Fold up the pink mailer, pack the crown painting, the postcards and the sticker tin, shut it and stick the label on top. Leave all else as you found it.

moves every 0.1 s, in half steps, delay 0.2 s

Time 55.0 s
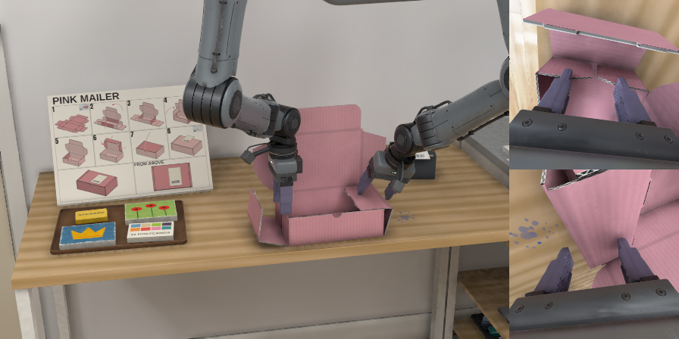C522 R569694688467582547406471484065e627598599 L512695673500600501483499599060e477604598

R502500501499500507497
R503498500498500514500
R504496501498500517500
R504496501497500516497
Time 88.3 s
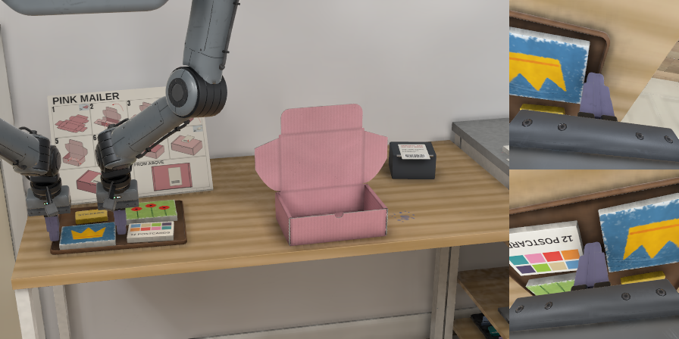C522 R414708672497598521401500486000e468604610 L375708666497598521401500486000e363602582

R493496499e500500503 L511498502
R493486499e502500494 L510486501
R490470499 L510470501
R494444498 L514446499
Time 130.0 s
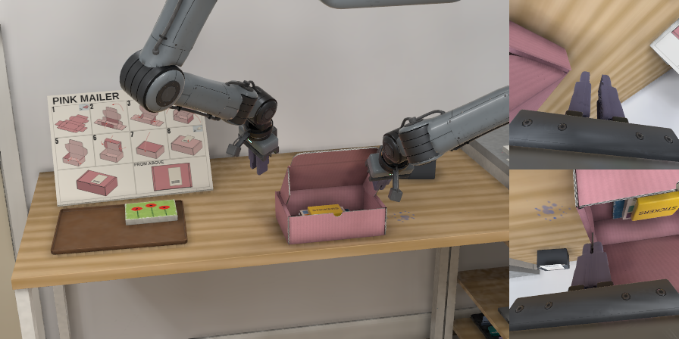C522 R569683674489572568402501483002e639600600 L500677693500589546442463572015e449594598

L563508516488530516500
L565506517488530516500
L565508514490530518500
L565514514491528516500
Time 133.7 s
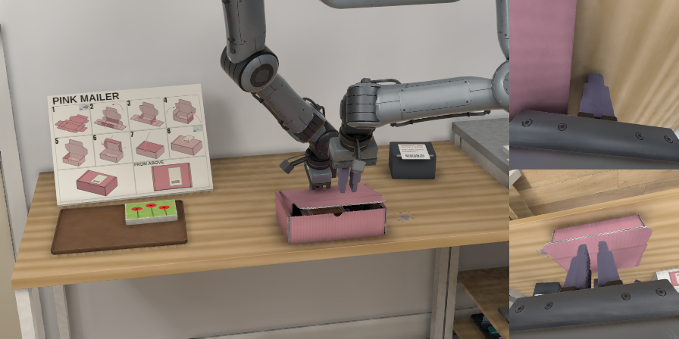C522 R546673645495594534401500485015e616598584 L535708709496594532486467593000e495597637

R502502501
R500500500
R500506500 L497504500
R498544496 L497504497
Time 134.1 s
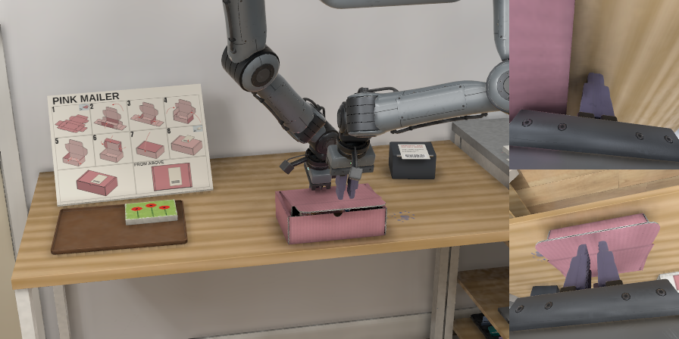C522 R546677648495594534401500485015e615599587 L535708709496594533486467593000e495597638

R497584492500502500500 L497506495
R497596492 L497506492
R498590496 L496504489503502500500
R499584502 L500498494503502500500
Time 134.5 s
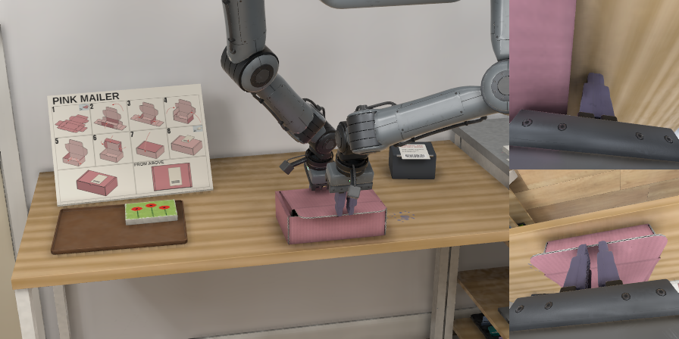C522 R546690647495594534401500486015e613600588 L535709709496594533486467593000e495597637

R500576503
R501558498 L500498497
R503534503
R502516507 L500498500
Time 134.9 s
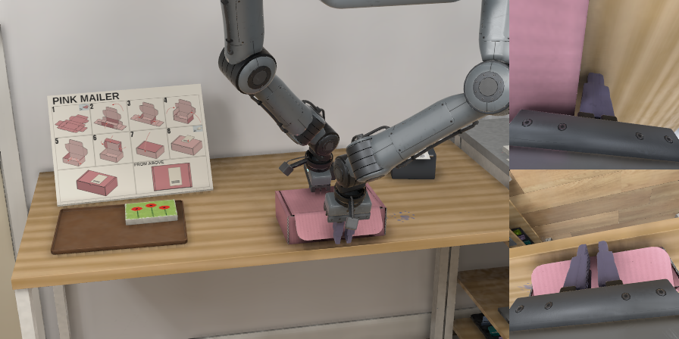C522 R545706648495594535401500486015e607601593 L534709708496594534487466593000e493598636

R499502507 L500498500500500500500
R499496507 L501498498
R501488508 L503498497496500499500
R499466510 L501496493493500499500
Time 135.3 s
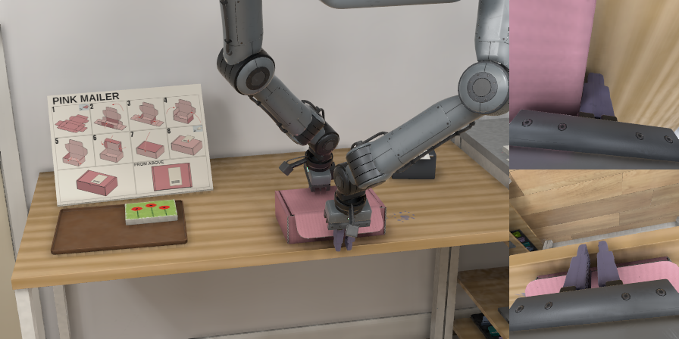C522 R545710648495594534401500486015e605602595 L534708708496594534486466593000e493598636

R501446511500500500500e525498490 L502492491493500499500
R497438519496500499500e522500496 L503490487490500499500
R495440530493500499500 L503488487489502498500
R493452544489500498500 L501486487489502498500
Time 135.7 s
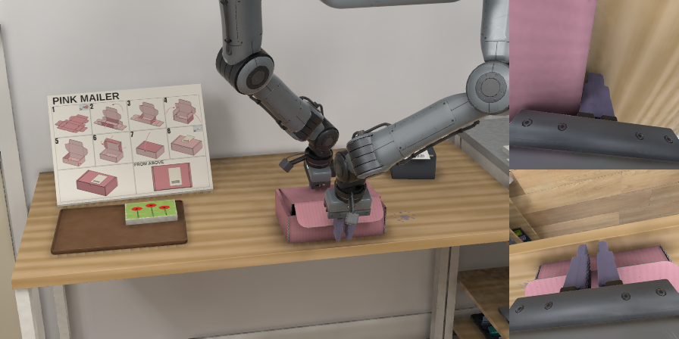C522 R545702649495594533401500485015e609601593 L534707707496596529486471595000e492598636

R492466552484500497500 L501486487490500499500
R491478553483500498500 L504490493
R492486546484500497500 L503496497
R494494537491500498500 L501504498
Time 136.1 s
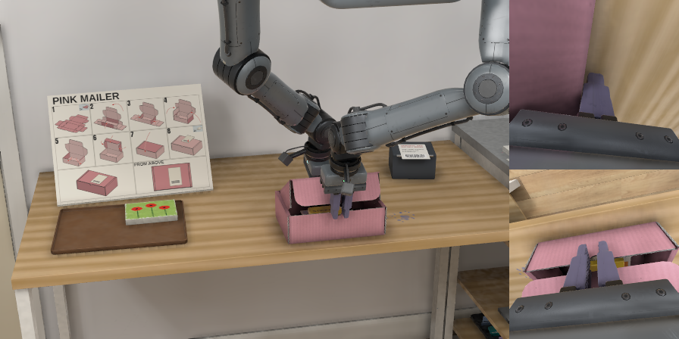C522 R544693657496597523401500485015e608602596 L535704705497598521486479597000e491598636

R495496530497502500500 L500512500
R498496517 L499518502507500501500
R499494510 L497518503514500502500
R501494498 L496520502514500502500
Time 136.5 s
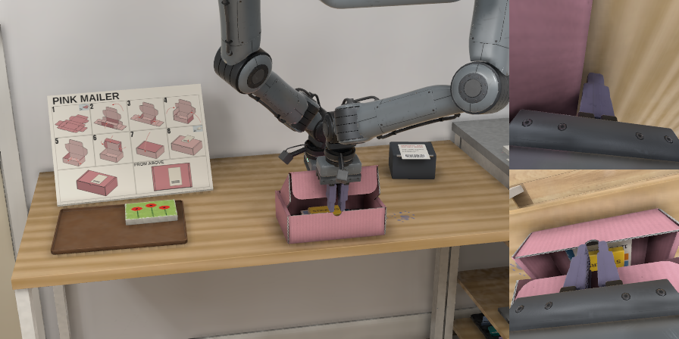C522 R543692664498599517401500486015e604603602 L535704705498598520486480597000e491598636

R501494493 L496520502513500503500
R499496492504500501500 L496518505513500503500
R502496489509500502500 L496516507511500502500
R504492477511500502500 L498516506510500501500
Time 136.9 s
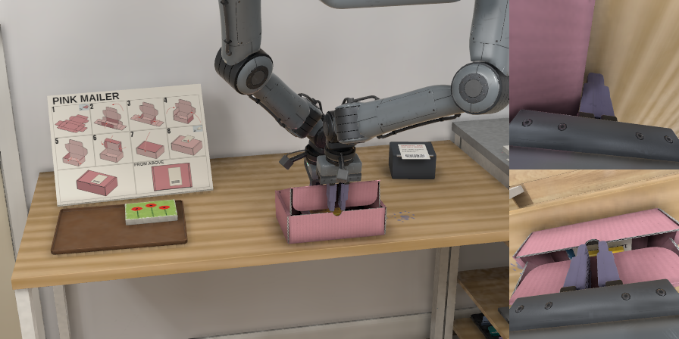C522 R543692663498599517401500486015e604603602 L535706706497596527487473595000e491598636

R506484466511500502500 L496514505509500502500
R506470463511500502500 L496514505509498502500
R505464476510500501500 L496512505509500502500
R495480527 L497512503507500501500
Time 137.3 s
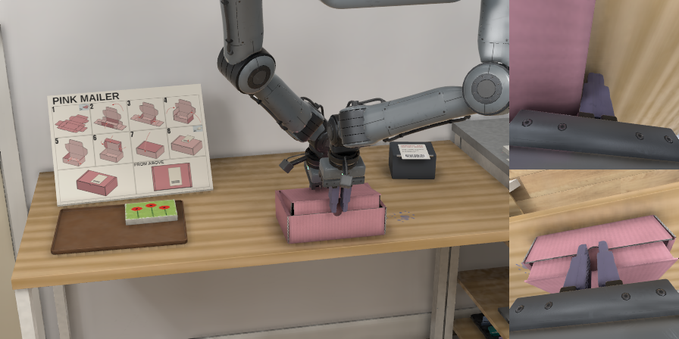C522 R544689657496597525401500486015e608603597 L535708707496595531487469594000e493598636

R488504574500500500500
R489524567
R495534530 L497508500
R499532507
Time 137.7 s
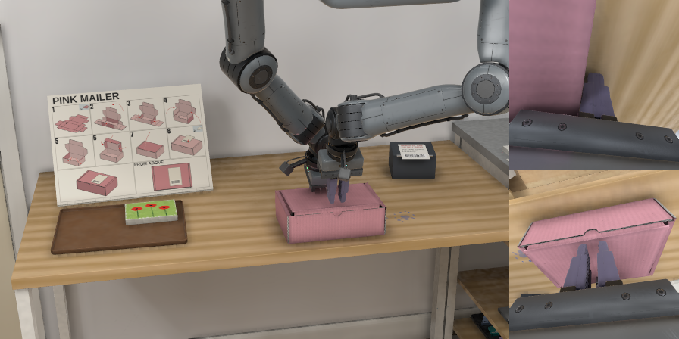C522 R543687666496596528401500486015e608603599 L535709708496594533486467593000e494597637

R500524503
R500514500
L498504499
hold
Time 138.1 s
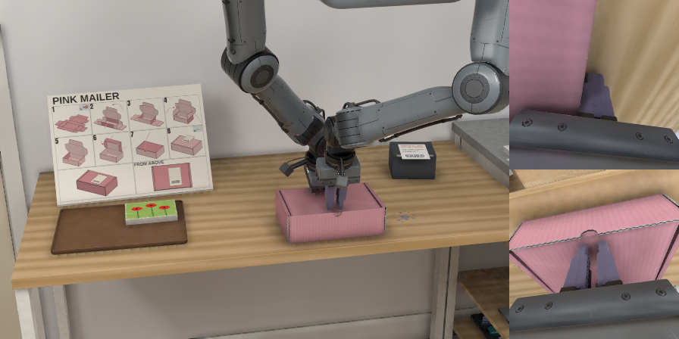C522 R542693668496596527401500486015e605603602 L535709708496594533486467593000e495597637

hold
R520472496502494494520 L499476489
R540446490506488490500 L502448480
R561456482509482487500e572502502 L503438476
R580480482512476481500 L505438476498500499500
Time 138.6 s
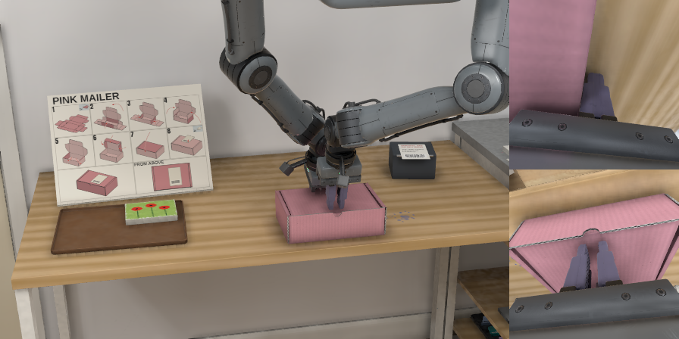C522 R543693668496596528401501485015e607604602 L535709708496594533486466593000e492598635

R589494480514474478500 L507438474489500498500
R587498480514474478500 L502440470476500497500
R588498487514474478500 L491444465470500495500
R588498500513474479500 L479452463470500495500
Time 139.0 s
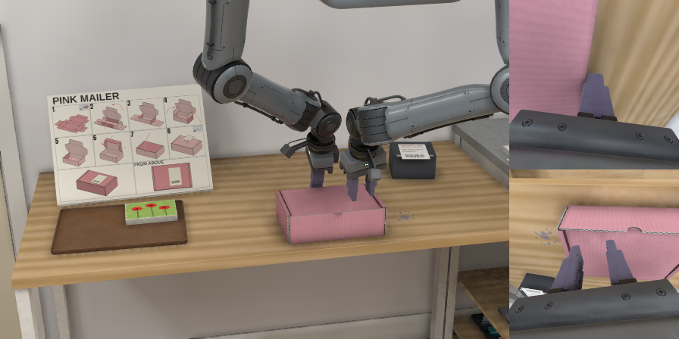C522 R558685664503594535406514470035e624603602 L535695702496595532486468594000e480600628

R581500520511474478500 L465464458469500496500
R572502545514474478500 L459476459471500496500
R554502566514474478500 L469490475483500498500
R542504577513474479500e523500550 L487498491
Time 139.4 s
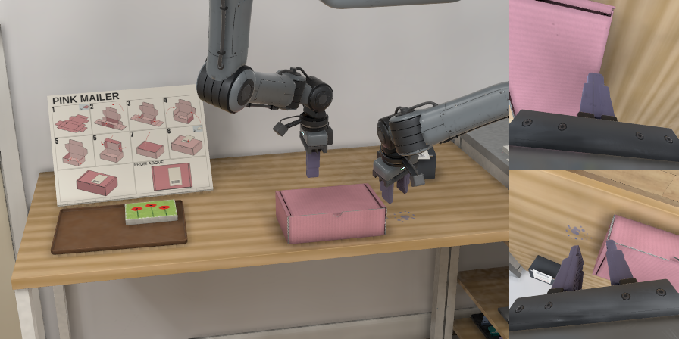C522 R579684664511588547419535453035e639600603 L531683693500600508486492599000e484603619

R534504583513474479500e519500554
R531504586514474478500 L502500501
R528504586513474479500
R528504583513474479500
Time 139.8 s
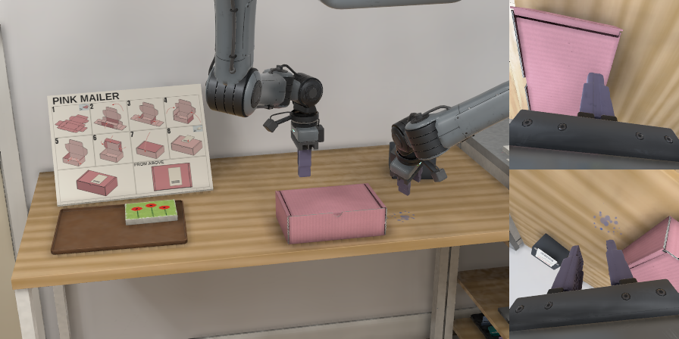C522 R590685680514580558437553443035e645600613 L527681690501600501486500599000e487604615

R530502585513474479500
R528502583513474479500
R528504583513474479500
R527504582513474479500
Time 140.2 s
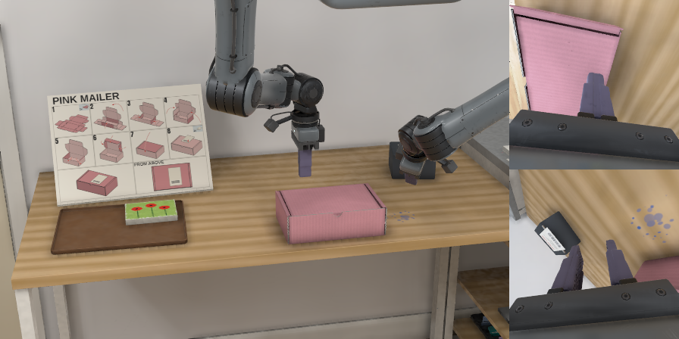C522 R596686699514571569460568438035e647599623 L527682690500600500486500599000e487604615

R525506583513474479500
R524510585514474481500
R519522588509482487500e475498553
R511530581502492494500e461502551
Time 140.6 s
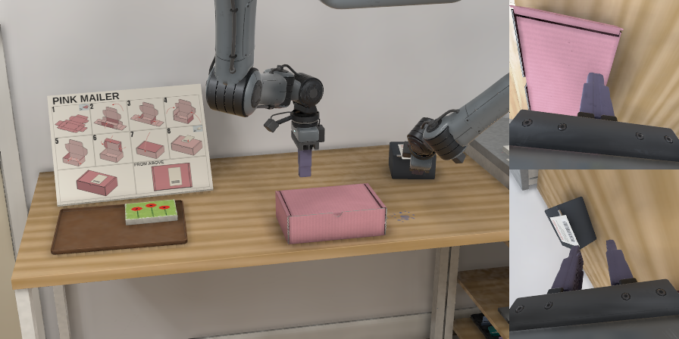C522 R602687716510563577481577440035e648598633 L527682690500600500486500599000e487604616

R503520551e471504530
R502508513500500500500
hold
hold
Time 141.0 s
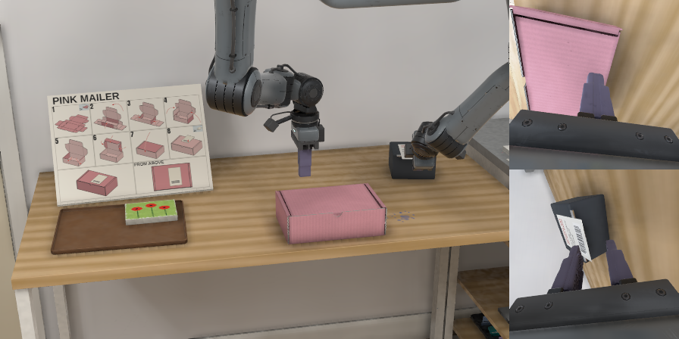C522 R606691734507557582495582443035e642598643 L527681690500600501486499599000e487604616

hold
hold
hold
L499500502
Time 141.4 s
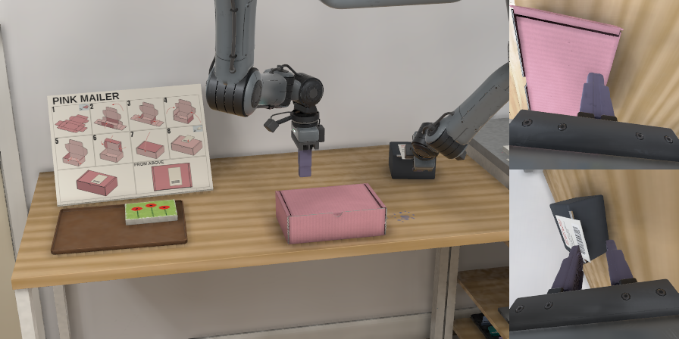C522 R606692734507557582495582443035e642598643 L527681690500600500486500599000e487604616

hold
hold
hold
R502504531
R507506559500498500500
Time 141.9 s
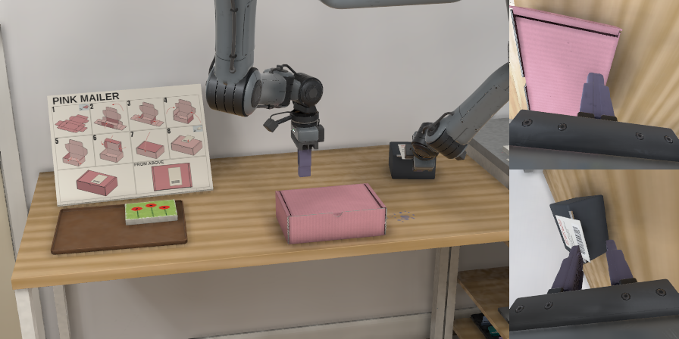C522 R606692734507557582495582443035e642598643 L527681690500600500486500599000e487604616

R505502561
R504502541
R503502518
R499500504
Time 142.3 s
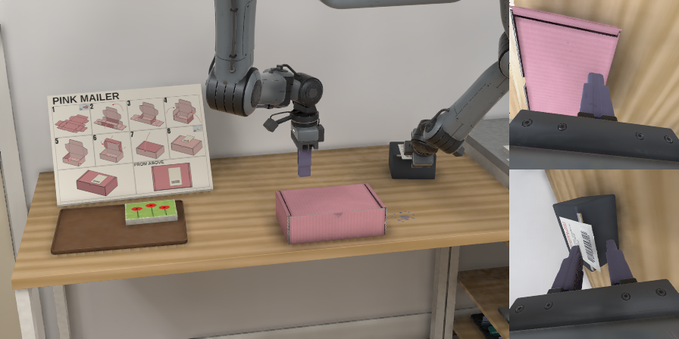C522 R607693744506557582495582443035e637598648 L527681690500600501486499599000e487604616

hold
hold
R500500500500500500494
hold
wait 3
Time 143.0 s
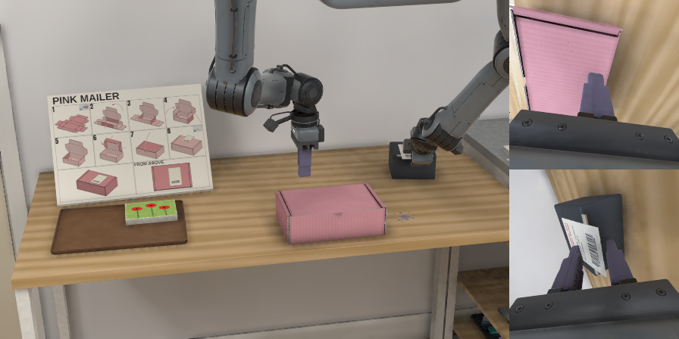C522 R607693746506557582495582443035e636598650 L527682690500600500486500599000e487604616

R500500500500500500494
hold
R500500500500500500494
hold
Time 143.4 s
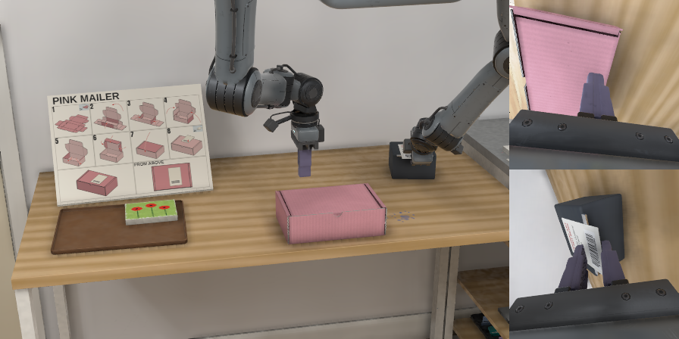C522 R607693746506557582495582443023e636598650 L527682690500600500486500599000e487604616

R500498503500500500494
hold
R500500500500500500497
hold
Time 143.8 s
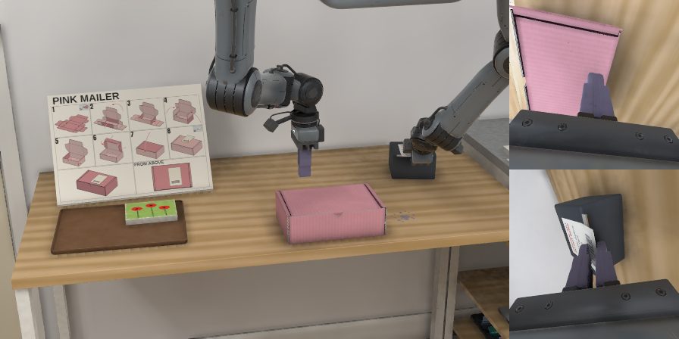C522 R607693747506557582495582443011e636597650 L527681690500600500486500599000e487604616

R500502500500500500497
hold
hold
hold
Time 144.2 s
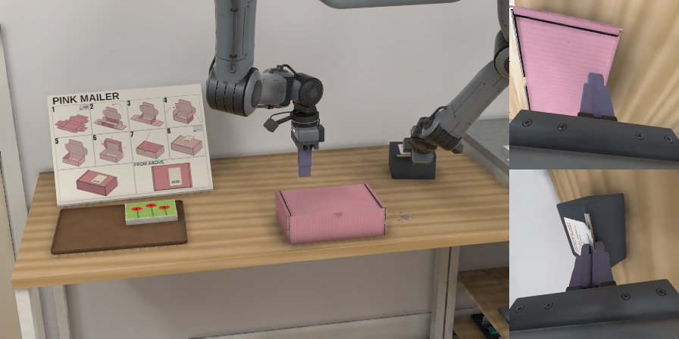C522 R607692747506557582495582443006e636597649 L527681690500600500486500599000e487604616

R500512497496500499497
R498510496
R499504489
R499488486
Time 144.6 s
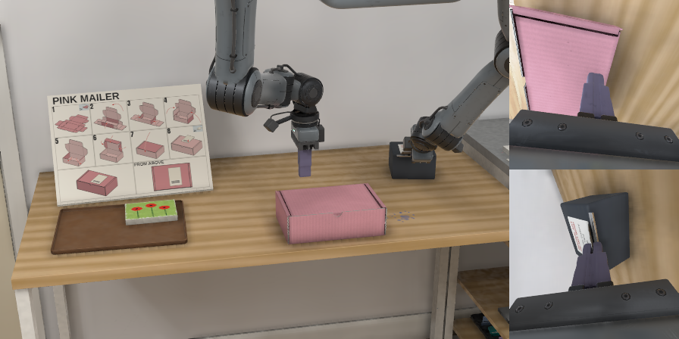C522 R607691747506555583495583445002e636597649 L527682690500600500486500599000e487604616

R499466480 L501500496
R502448483
R494438468
R484436449
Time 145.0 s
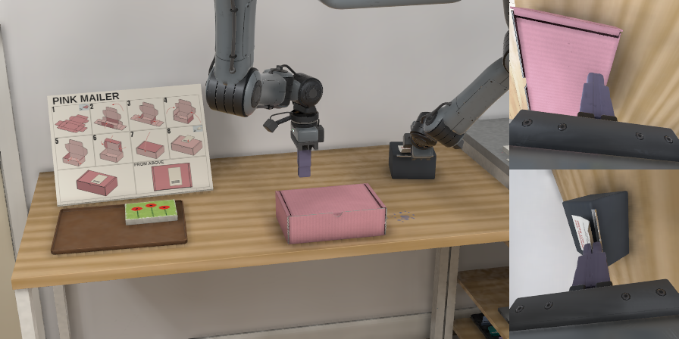C522 R607687745506557582496582443000e642596648 L527682690500600500486500599000e487604616

R467456431500498500500
R453476424500496500500e511500478
R444488421500494500500
R444494421500492500500
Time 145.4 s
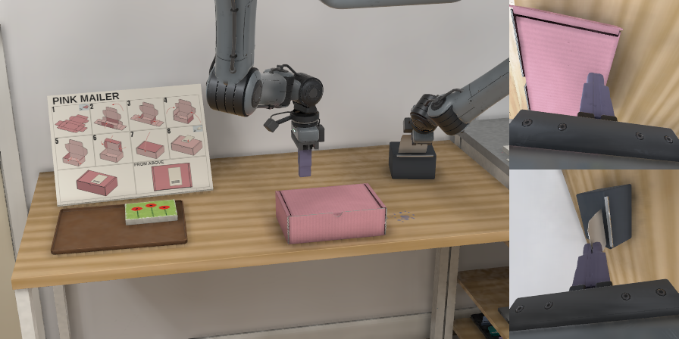C522 R603674734506557582496582443000e653593642 L527682690501600500486500599000e487604616

R444496421502492501500
R444494421502494501500
R444494421500494500500
R443494423500492500500
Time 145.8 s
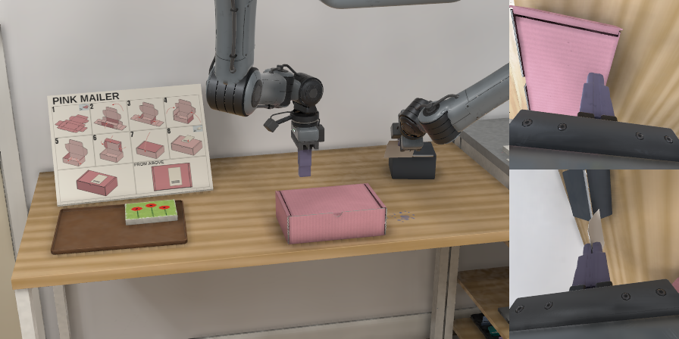C522 R591672717501558582499582442000e652595636 L527681690500600500486500599000e487604616

R444494421501492498500
R444492421501492498500
R441496424500492500500e464516471
R436498430500494500500e456518475
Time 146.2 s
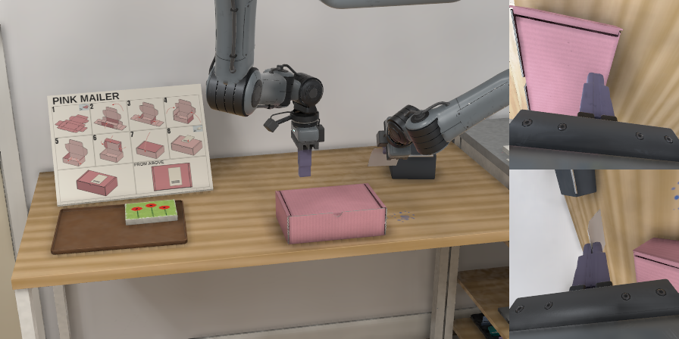C522 R579671701497558582502582442000e646599629 L527681690500600500486500599000e487604616

R426502445500494500500
R414508459500492500500
R409514473500492500500
R414516483500494500500
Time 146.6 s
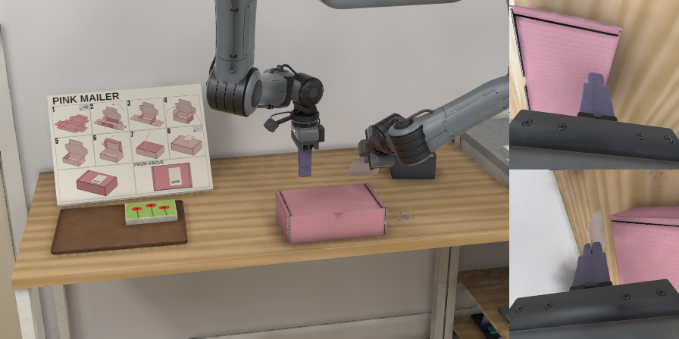C522 R563670684492558581506582443000e636603623 L527682690500600500486500599000e487604616

R446510492500496500500
hold
hold
hold
